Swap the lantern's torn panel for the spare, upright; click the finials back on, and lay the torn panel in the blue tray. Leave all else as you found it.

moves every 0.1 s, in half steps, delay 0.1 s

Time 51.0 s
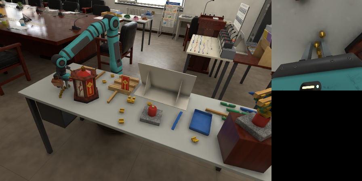C534 R368685516500600500600500495032

R502438500
R502402500
R504378500500500500510
R508364500
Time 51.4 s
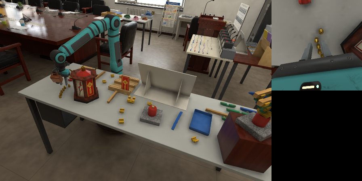C534 R369674516500600500600500495032

R516358497
R526360493
R537364486
R553372481
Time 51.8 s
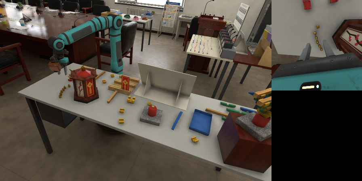C534 R371649515500600500600500495042

R569382475
R589400468
R604416461
R616436456
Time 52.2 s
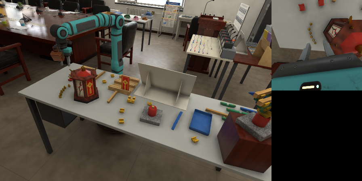C534 R384630510500600500600500495042

R622450452
R624462452
R620466454
R598476463
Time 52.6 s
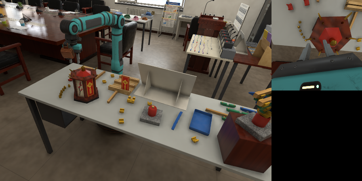C534 R404621501500600500600500495042

R573484474
R539492486
R520496493
hold
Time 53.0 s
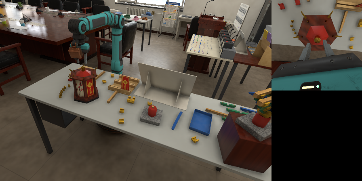C534 R416618497500600500600500495042

hold
hold
R500516502
R500536502
R500554502
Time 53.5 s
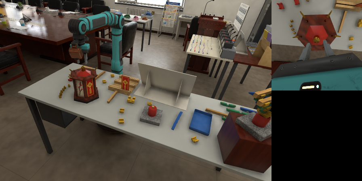C534 R416619497500600500600500495042

R500558502
R500548502
R502536502
R502520502
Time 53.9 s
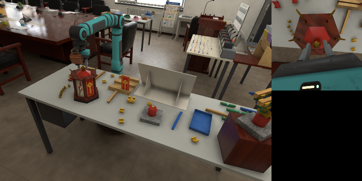C534 R416629497500600500600500495042

hold
hold
hold
R500496502498500500460
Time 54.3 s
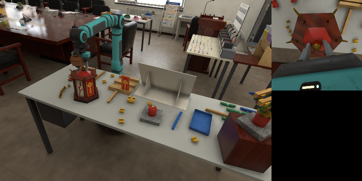C534 R416632497500600500600500495042

R500498502498500500460
R500498502500500500464
hold
hold
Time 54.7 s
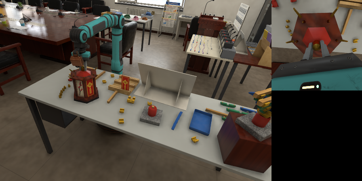C534 R416632497500600500600500495025

hold
R502480502
R500462502
R492442504500498500500
R481436511500494500500
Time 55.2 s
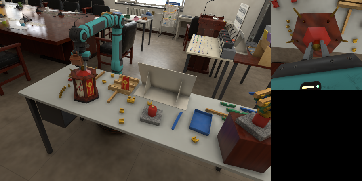C534 R416629496500600500600500495025

R447442518498486500500
R415458527500482500500
R388478533500478500500
R377494538500476502500
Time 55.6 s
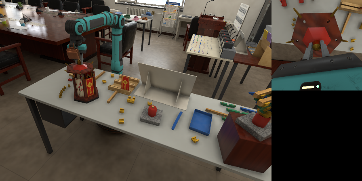C534 R409620499501600499600499502025

R374506540500476502500
R374512541500476502500
R374514540502476502500
R374516538502476502500
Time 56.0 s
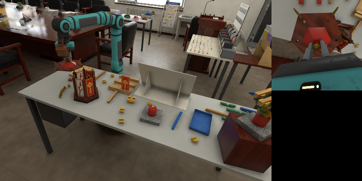C534 R387620505501600499599499516025

R376520538500476502500
R378522538500476500500
R379530539500476500500
R381538537502476501500
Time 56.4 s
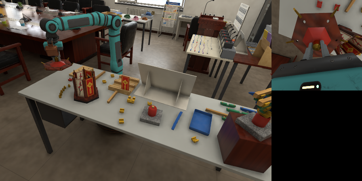C534 R365624512501600499595500531025

R387552536501476503500
R393566534501474503500
R405582530499474502500
R418594526500476500500
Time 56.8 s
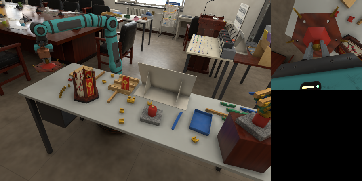C534 R344633518501600500590500545025

R436608522500476500500
R452616518502476501500
R468622513499476502500
R480622508499476502500
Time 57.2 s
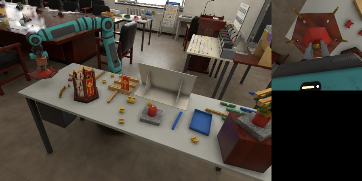C534 R331651522501600500582499557025

R491612506500482500500
R497594503
R502564501500496500500
R503538503
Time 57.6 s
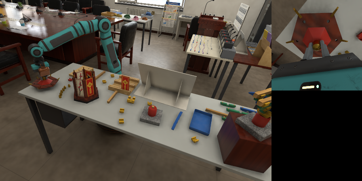C534 R328672522501600500575499567025

R503516503
hold
R501498501
hold
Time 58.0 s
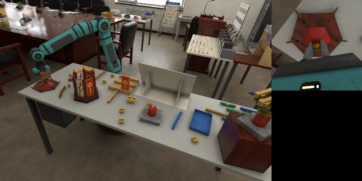C534 R328678523500600500574500567025

hold
R501500501500500500517
hold
hold
hold
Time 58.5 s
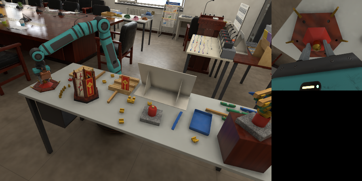C534 R328678522500600500574500567042

R501484501
R501462501
R508440500500498500500
R523430499500494500500
R547428496500490500500
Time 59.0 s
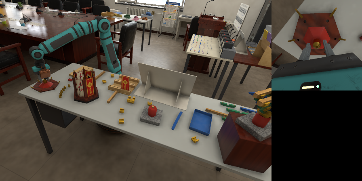C534 R328673522501600500574500567042

R576428494500484500500
R600432491500480500484
R616436489500478500500
R621442489500478500500
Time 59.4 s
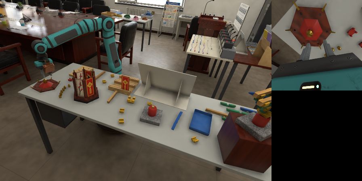C534 R339661521500600500568500573041

R623444489500480500500
R622446488500480500500
R623448490499480498500
R622448489499478498500
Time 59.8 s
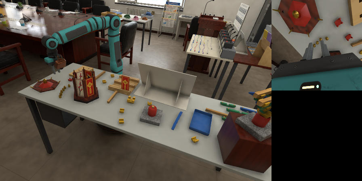C534 R361651519500600500558500581026

R625450489499478498500
R626450487499478498500
R625450488499478498500
R625450488499478498500
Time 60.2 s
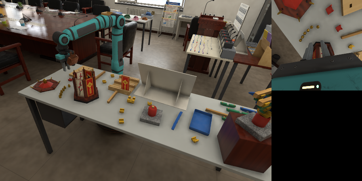C534 R382643517500600500547500588026

R625452488501480497500
R624454488499480498500
R623458489499480498500
R607466489499482498500
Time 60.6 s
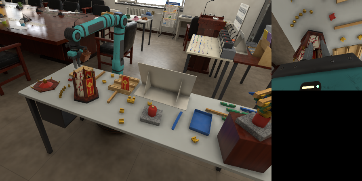C534 R404635514500600500535500594026

R584480492499486498500
R553492494499490498500
R527498499
R510498499
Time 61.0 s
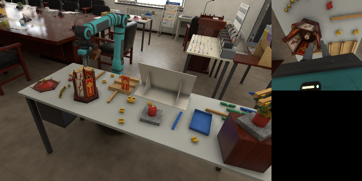C534 R419631513500600500526500597026

hold
hold
hold
R501518502
R501540502
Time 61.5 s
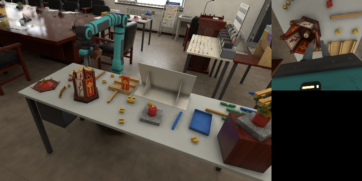C534 R421631513500600500525500597026

R501562502
R501568502
R501558502
R501542502
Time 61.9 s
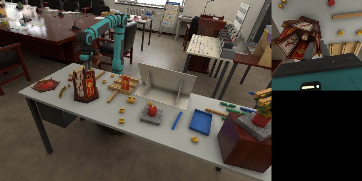C534 R421641513501600500525500597026

R501522502
R501508502
hold
hold
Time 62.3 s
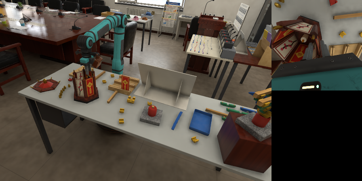C534 R420646513501600500525500597026

R502498501500500500474
hold
hold
R501498502
hold
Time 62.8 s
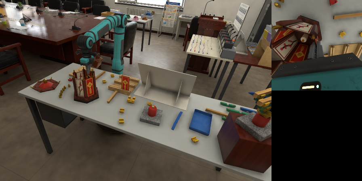C534 R421646512501600500525500597003

hold
R501474502
R501448502
R501422502
R501412502
R501410502
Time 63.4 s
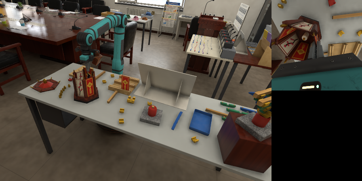C534 R421639513501600500525500597003

R501410502
R501410502
R501408502
R501408502
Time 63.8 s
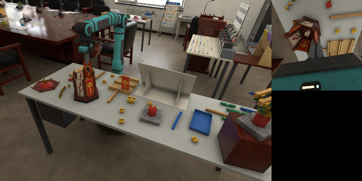C534 R421623513501600500525500597003

R501406502
R504406501
R516406498
R546418486
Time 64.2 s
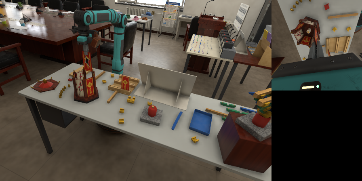C534 R421607512501600500525500597003

R580434473
R608454461499500502500
R623468455496502501500
R628478454492502502500
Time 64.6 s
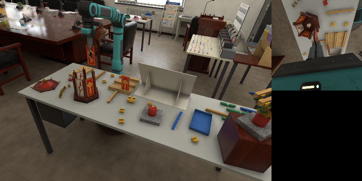C534 R432594508500600500525500597003

R630484453488504503500
R630488452486504504500
R630492452487504504500
R629496451487504504500
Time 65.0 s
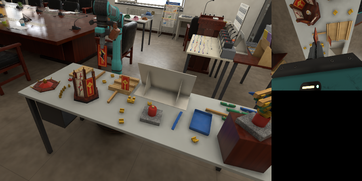C534 R454591500497600495527506596003

R629498450487504504500
R629500451487504504500
R630500452486504502500
R631502451486504502500
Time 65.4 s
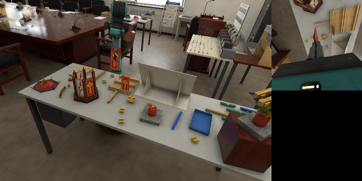C534 R476591491493599487530514594003

R630502452484504503500
R630504453485504505500
R630506454485504505500
R630508455487504505500
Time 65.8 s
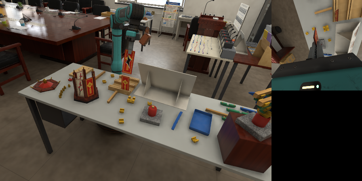C534 R499591482490597479532523592003

R630510454487504505500
R629512456487504505500
R627514458486504503500
R628514461486504503500
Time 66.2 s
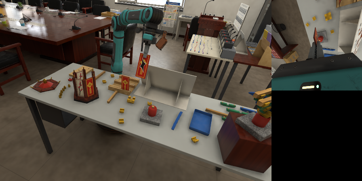C534 R522593474486595472533531589003

R627516462486504503500
R627518463487504505500
R626522465487504505500
R626522466487504505500
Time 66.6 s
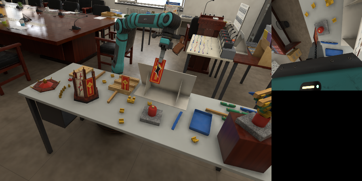C534 R545596466482592465535539585003

R627524467486504503500
R626526469486504504500
R626530470486504504500
R626534473487504506500
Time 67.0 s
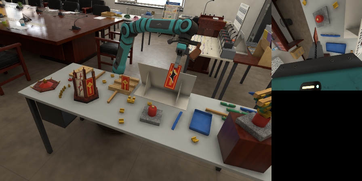C534 R568601460478589459536546581003

R625536475487504506500
R623538477487504506500
R622540479486504504500
R623544480486504504500
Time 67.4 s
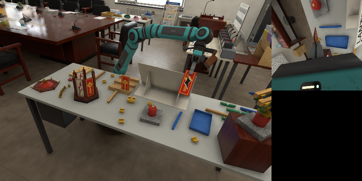C534 R590607455474584453536553576003

R621548479485504505500
R619552479486504507500
R614556478486504507500
R611564479487504505500
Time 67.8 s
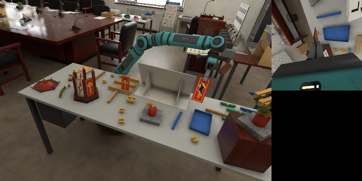C534 R612616451470579447536561571003

R603574476487504505500
R583590474487504505500
R557604471487504505500
R515610473487504505500
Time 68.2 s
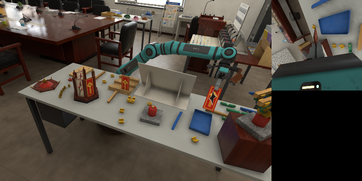C534 R631629447466574442536567565003

R477604479487504505500
R454582485490502503500
R451556492492502502500
R468526498
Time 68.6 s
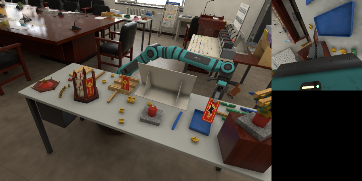C534 R630648442462568437535573558003

R484510500
hold
hold
R497496502
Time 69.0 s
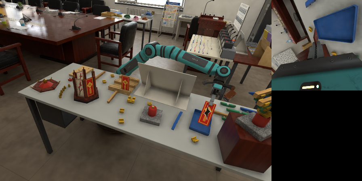C534 R626652441461567437535574557003

hold
hold
R498496501
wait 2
R496494500
hold
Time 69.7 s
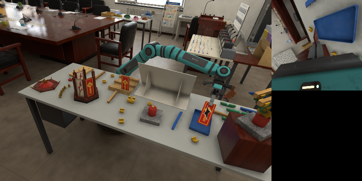C534 R626652441461567437535574557003

hold
hold
hold
R490512492
R482528483500502500500
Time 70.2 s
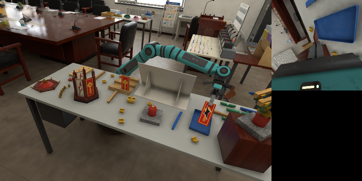C534 R626652441461567437535574557003

R480546479500504500500
R487550487
R495542496
R498528501
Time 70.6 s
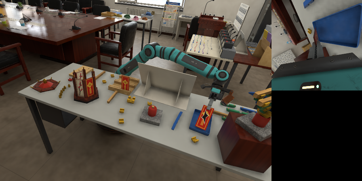C534 R623659438460567437536574557003

R498512504
R498504504500500500510
R499498503500500500509
hold
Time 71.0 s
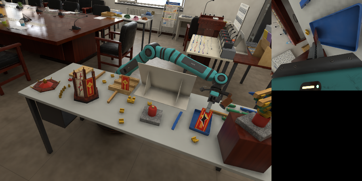C534 R623663438460567437536574556004

hold
R497496502500500500508
R493496497
R491498494500500500515
